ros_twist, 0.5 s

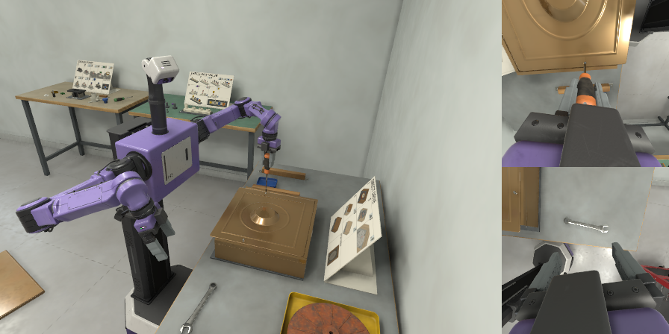R 378 -408 275, 34 16 -93, 42 -91 0, 94. L 439 256 258, 0 -2 -100, -99 11 0, 30. Base. Camera 900 -983 941, -35 81 -47, 91 42 3

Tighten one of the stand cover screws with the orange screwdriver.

right_twist: {linear: {x: 0.000, y: 0.000, z: 0.000}, angular: {x: 0.00, y: 0.00, z: 0.00}}
right_gripper: {position: 0.094}
left_twist: {linear: {x: 0.001, y: 0.001, z: -0.019}, angular: {x: 0.00, y: 0.01, z: -0.32}}
left_gripper: {position: 0.000}
cmd_vel: {linear: {x: 0.000, y: 0.000}, angular: {z: 0.000}}
